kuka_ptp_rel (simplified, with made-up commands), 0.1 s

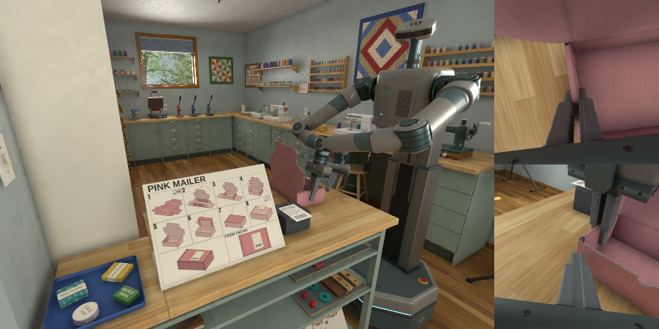R joints 49 36 -109 124 -32 -67 -87, 502 -25 57, 78 46 -42, 51 -86 0, 0. L joints 71 14 -98 90 -121 75 79, 617 -11 38, 21 -1 -98, -7 -100 0, 8. Torso joints 818. Base. Camera 1344 823 544, -41 -86 -30, -90 44 -1

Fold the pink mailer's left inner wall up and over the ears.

R: PTP_REL {A1 0.16, A2 -0.17, A3 0.19, A4 -0.53, A5 0.26, A6 0.43, A7 0.09}
R: GRIP(0.5)
L: GRIP(4.6)
